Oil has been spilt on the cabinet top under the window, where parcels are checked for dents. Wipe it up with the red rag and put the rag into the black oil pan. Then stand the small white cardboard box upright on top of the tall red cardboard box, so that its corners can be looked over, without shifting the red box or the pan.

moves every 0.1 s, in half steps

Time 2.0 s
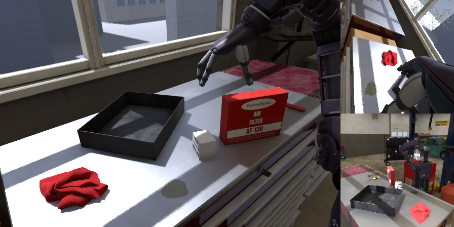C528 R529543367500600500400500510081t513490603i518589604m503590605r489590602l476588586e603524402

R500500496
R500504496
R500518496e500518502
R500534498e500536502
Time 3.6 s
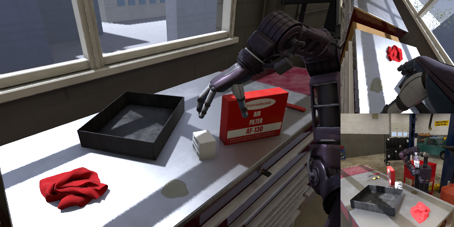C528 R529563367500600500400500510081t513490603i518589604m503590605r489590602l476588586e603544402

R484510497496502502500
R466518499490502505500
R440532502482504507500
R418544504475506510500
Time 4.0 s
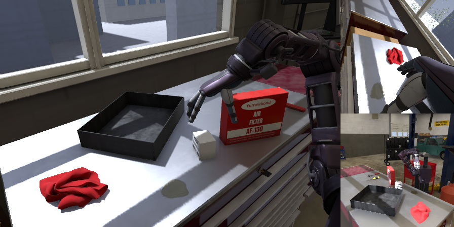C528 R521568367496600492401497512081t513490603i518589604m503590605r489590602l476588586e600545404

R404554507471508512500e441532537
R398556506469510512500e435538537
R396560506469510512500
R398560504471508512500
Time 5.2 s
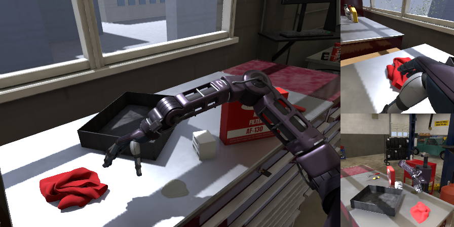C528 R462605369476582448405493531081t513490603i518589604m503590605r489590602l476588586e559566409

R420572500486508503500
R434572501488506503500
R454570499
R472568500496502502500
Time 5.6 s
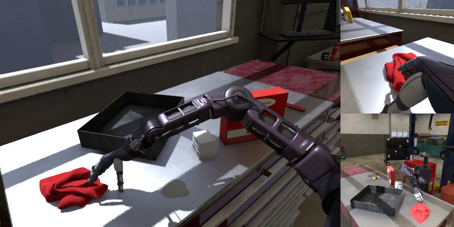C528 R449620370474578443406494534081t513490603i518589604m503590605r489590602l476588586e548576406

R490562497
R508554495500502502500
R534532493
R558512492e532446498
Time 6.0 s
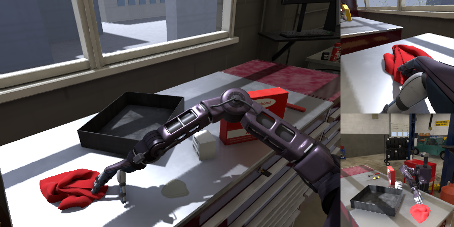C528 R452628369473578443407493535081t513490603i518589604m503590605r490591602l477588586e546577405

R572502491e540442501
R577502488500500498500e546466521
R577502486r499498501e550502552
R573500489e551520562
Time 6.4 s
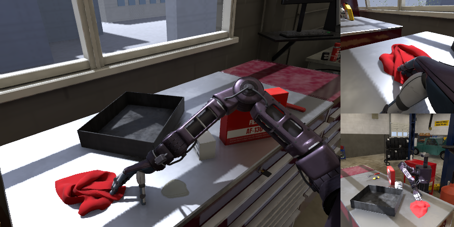C528 R467628368473578443407493535081t513490603i518589604m503590605r490592602l477588586e555570409

R562484491r498497501e547504543
R547464490e542482519
R520436493e532470502
R490422499502498500500r500501500e514482497
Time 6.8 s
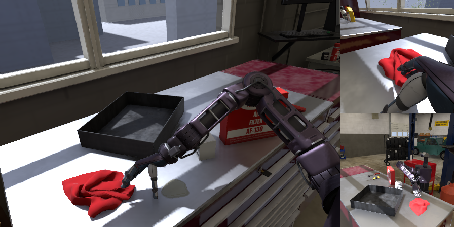C528 R474620367473578443407493535081t513490603i518589604m503590605r489589603l476588586e563569415

R447438514506498504500r501501500e481502487
R414468526508496505500e452524481
R398490532510496505500e434542477
R402498529510498505500
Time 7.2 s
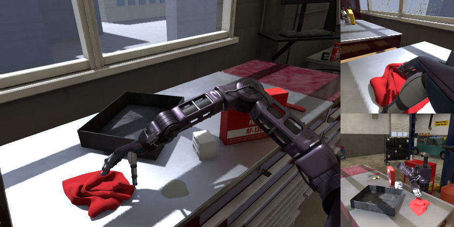C528 R457614372473580447406489532081t513490603i518589604m503590605r490590602l476588586e556572412

R423500522508498505500
R449498514
R476498506
hold
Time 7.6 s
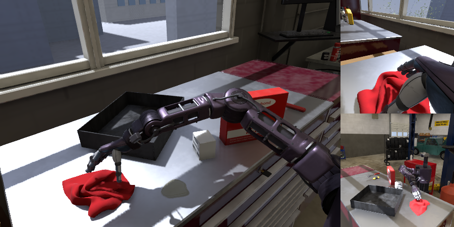C528 R448614375472581449406487531081t513490603i518589604m503590605r490590602l476588586e548579408

hold
hold
R502500498
hold
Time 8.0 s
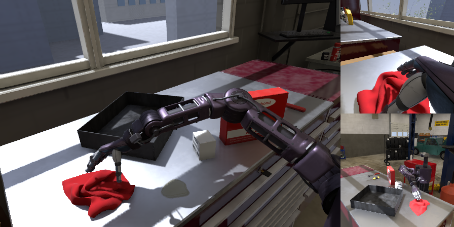C528 R448614375471581449406487531081t513490603i518589604m503590605r490590602l476588586e548579408

hold
R504498496
hold
hold
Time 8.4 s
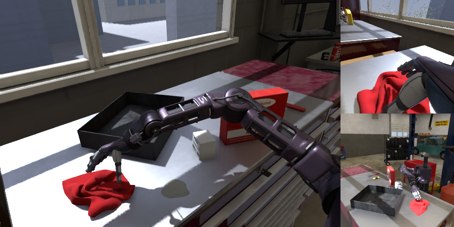C528 R448614375471581449406487532081t513490603i518589604m503590605r490590602l476588586e548579408

hold
R498516496504502500500
R494536494508504497500
R487556493510506495500
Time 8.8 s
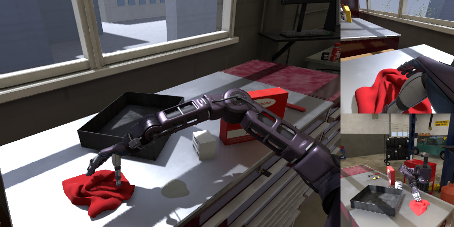C528 R447618375471583452406487533081t513490603i518589604m503590605r490590602l476588586e547579407

R486566495510508493500e475518482
R488562495510508493500e477530490
R492546497508506495500e482534497
R496526496e490522499
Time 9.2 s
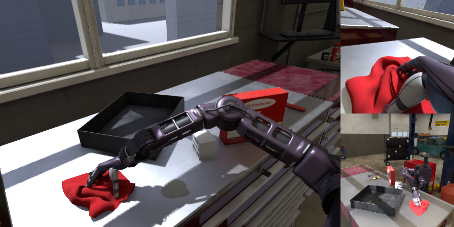C528 R444629375472586458407488536081t514489603i518589604m503590605r490590602l476588586e542583404

Re496510500
hold
Rt497501500
hold
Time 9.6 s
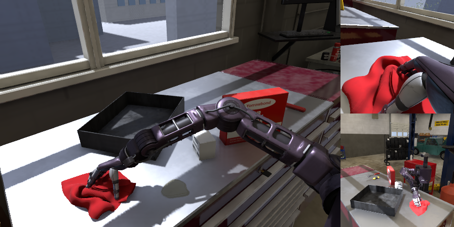C528 R444629375473586458407488536081t515489603i518589604m503590605r490590602l476588586e542585404

Rt497505501i500495501m500495500r500495500l500497502
Rt498510501
Ri500494501m500495500l500497502
Rt498510501i500495500m500495500r499496500l500496502
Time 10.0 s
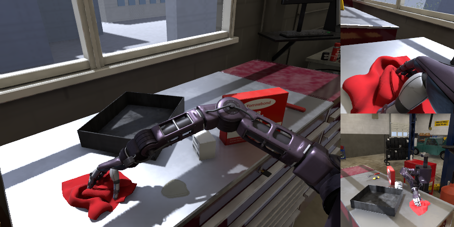C528 R445629375473586458407489536076t516495604i518583605m504585605r490586602l476585587e542585404

Rt497509501i500495500m500495500r499495500l500496502
Rt497508501i500496500m500495500
Rt496508500i500495500m500495500r500495500l500498501
Ri500495500m500495500r500495500l500497501
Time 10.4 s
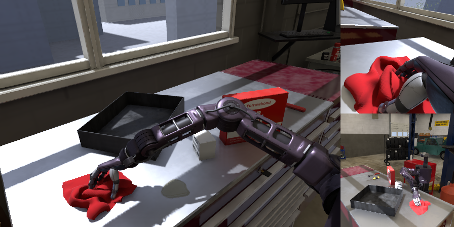C528 R445629375473586458407488536064t516502604i518577605m504579605r490582602l477581589e542585404

Rt496506500m500495500r500494500l500497501
Rt496507500i500495500m500495500r499494500l500497501
Ri500495500m500495500r499494500l500491502
Ri500495500m500495500r499494501l500491502
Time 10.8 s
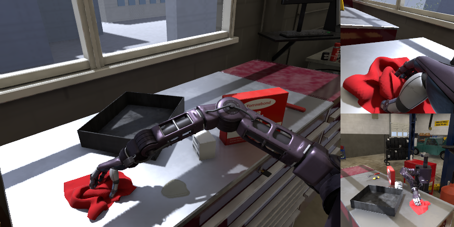C528 R444629375472586458408488536052t515507604i517571605m504573605r490577601l477574591e542585404

Rt497505500i500495500m500495500r499494501l500492501
R500506498t497505500i500495500m500495500r499494501l500495500
Ri500495500m500495500l500496500
Rt498504500i500495500m500495500l500496500
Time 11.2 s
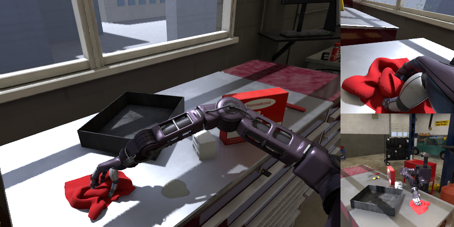C528 R444629375472586458408487536043t514511604i517565605m504568605r490574602l477567592e542584404

Rt498504500i500495500m500495500r499495500l500495500
Rt498504500i500495500m500495500
Rt498504500i500495500m500495500r499495500l500496500
Rt498504500i500495500m500495500r499495500l500495500
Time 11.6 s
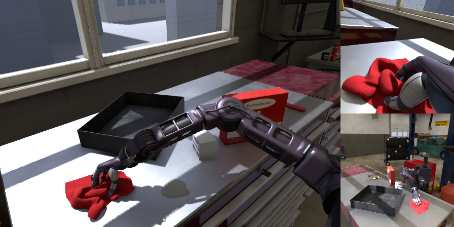C528 R444629375472586458408487536034t514514605i517559605m504563605r490571602l477562592e542584404

Rt499504500i500495500m500495500r499495500l500495500
Rt499504500i500494500m500495500r499495500l500495500
Rt499499500i500494500m500495500r499495500l500495500
Ri500494500m500495500r499495500l500495500
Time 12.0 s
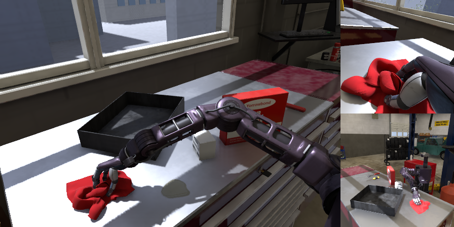C528 R444629375472586458408487536027t514516605i517554606m504558605r490567602l477557592e542584404

Ri500494500m500495500l500494500
Ri500493500m500495500r499496501l500494500
Ri500493500m500495500r499496501l500494500
Ri500492499m500494500r499496501l500494500
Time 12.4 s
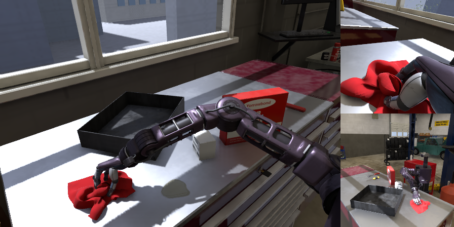C528 R444629375472586459408487536024t513514605i518547606m504553606r490562602l477551592e542584404

Ri500492499m500494500r499496500l500493500
Ri500492498m500494500r499496500l500493499
Rm499494500r499496500l500493499
Rm499494500r500496501l500493499
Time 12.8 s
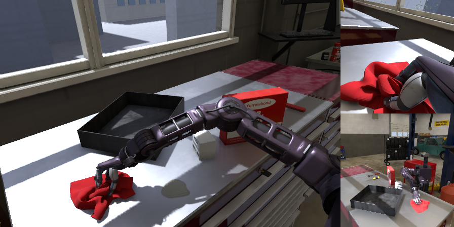C528 R444629375472586459408487536018t513513605i518540605m503547606r490556601l477544592e542584404

Rm500494499r500497501
Rm500494499r500497501
Rm500494500r500496501
Rm500494500
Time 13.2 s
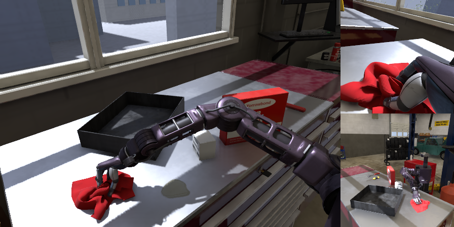C528 R444629375472586459408487536016t513512605i518539605m503542606r490552602l478540592e542584404

Rt500515498i499496498m500497498r500491500
Rt502532491i498487493m501493495r499487500
Rt504545481i497480488m501490493r500489498
Rt505543478i497479487m501489494r501494497
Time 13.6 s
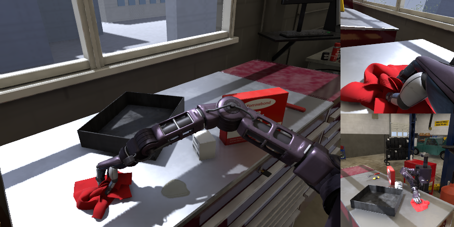C528 R444628375471586459408487536003t514522604i517537604m504538604r489543602l478539591e542584404

Rr501493497
Rt505542477m501489494r501495498
Rt505543476m501488494r500497499
Rr501496498
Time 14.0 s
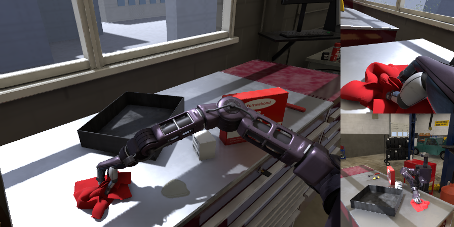C528 R444628375472586459408487536002t514523604i517537604m504537604r490543601l478539591e542584404

Rt505544475
hold
hold
R500506498r500497498e498498500
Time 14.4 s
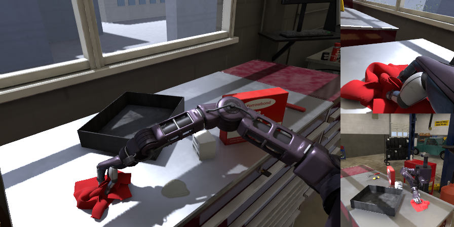C528 R444628375472586458408487536002t514523604i518538604m504537605r490543601l478539591e542584404

R500494498e498484500
R500474496r500497499e498468500
R500454496e500456502
R502442496e502450502
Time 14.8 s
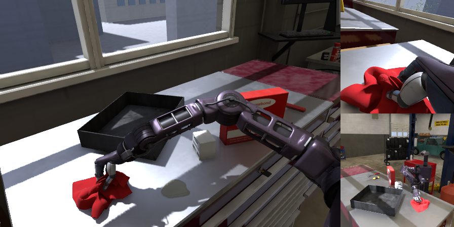C528 R444622375473587458407488536001t514524604i518538604m503537605r490539600l477540591e542579404

R504442498r500499500e502450502
R504450498e500454502
R504452498e500454500
R502456498r500499500e500456500
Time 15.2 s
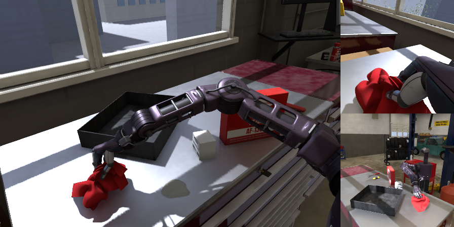C528 R444612375473587458408488536001t514524604i518538604m503537605r490539600l477540591e542569404

R502456496e500458500
R502456496e500458502
R504458496r501499500e500456502
R504468498e498462502
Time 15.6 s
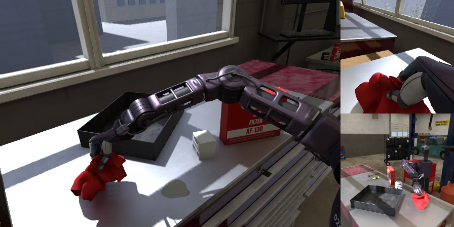C528 R444604375473587458407488536001t514524604i518538604m503537605r490538600l477540591e542560404

R504482498
hold
hold
hold
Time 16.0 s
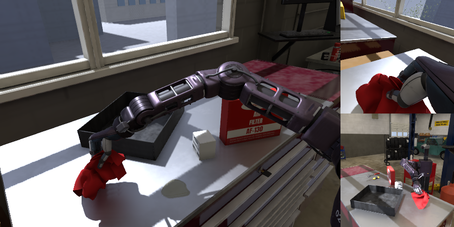C528 R444603375473587458407488536001t514524604i518538604m503537605r491537600l477540591e542557404

hold
hold
hold
hold
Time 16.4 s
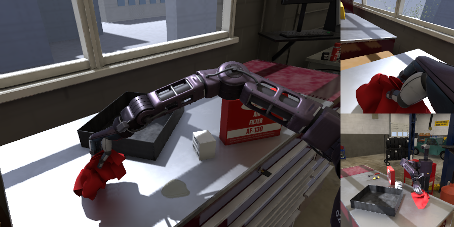C528 R444603375473587458407488536001t514524604i518538604m503537605r491537600l477540591e542557404

hold
R520492501502500498500m502488492
R540484505506498498500
R569474513508496495500
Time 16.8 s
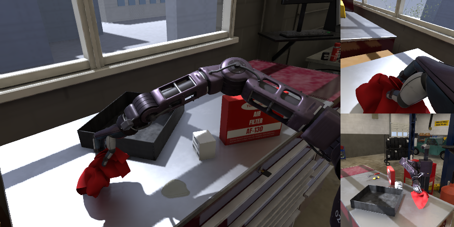C528 R449601376474588460407488535001t514524604i518538604m503537605r491537600l477540591e544555406

R594468517510494493500
R612468518513494491500
R619474513515494491500e584470554
R621490503515492489500e582482550
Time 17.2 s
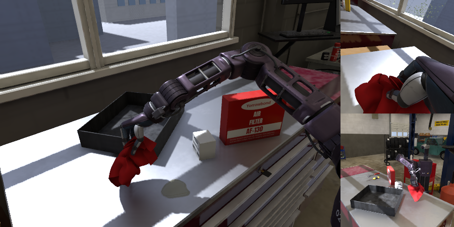C528 R470596380479592467405490531001t514524604i518538604m503537605r491537600l477540591e559547416

R620506493515492489500e576494545
R615526485515492489500e565502537
R607542480513492489500
R583566480511494489500
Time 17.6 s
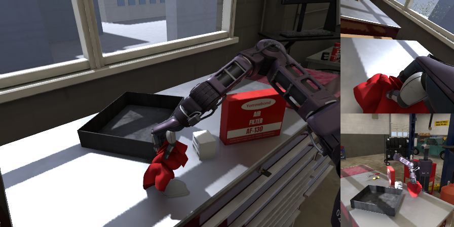C528 R492602378486596474403493525001t515524604i518538604m503537605r491537600l477540591e572547423

R557582484509496491500
R525590492
R502588498
R492578499500498498500
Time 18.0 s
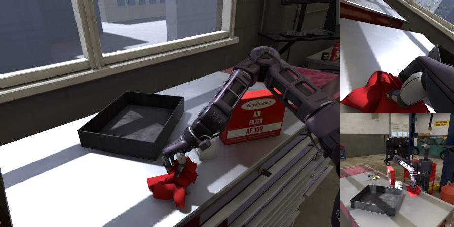C528 R496619377490597478403495524001t515524604i518538604m503537605r491537600l477540591e570552425

R494566496
R501550486
R508536475
R529520462e485504493
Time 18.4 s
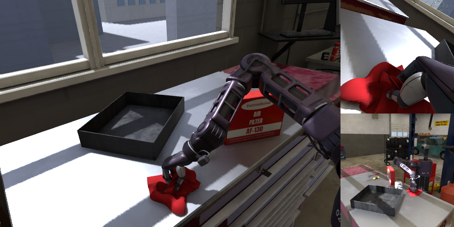C528 R497628374490597477403495523001t515524604i518538604m503537605r491537600l477540591e565557424

R553510458e498500498
R567508487
R566508527
R537508563
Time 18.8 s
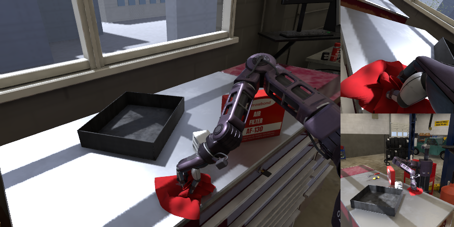C528 R508628374489597478403495523001t515524604i518538604m503537605r491538600l477539591e570558428

R498506576
R452506560m502489493
R422506528
R415506484
